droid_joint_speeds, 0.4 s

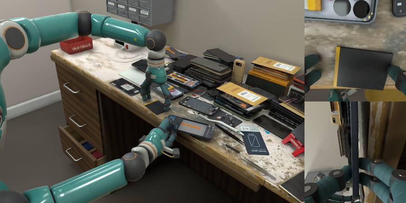R joints 64 -12 -20 56 81 -28 102, 553 308 20, 35 93 -7, -2 -7 -100, 2, tips 0 -10 145, 12 9 146, -12 9 146. L joints 47 87 -22 97 -94 85 -17, 477 455 18, 3 -2 -100, 78 -63 3, 93, tips 0 54 145, 12 -57 146, -12 -55 146. Torso joints 375. Camera 614 -433 560, -15 84 -52, 99 17 0

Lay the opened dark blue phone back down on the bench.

[-0.01, 0.00, 0.01, -0.01, 0.02, 0.00, -0.03, 1.00, 0.000, 0.000, 0.000, 0.000, 0.000, 0.000, 0.000, 0.000, 0.000, -0.02, 0.05, 0.04, 0.03, 0.04, 0.00, 0.01, 0.31, 0.000, 0.000, 0.000, 0.000, 0.008, -0.001, 0.000, 0.003, 0.001, 0.000]
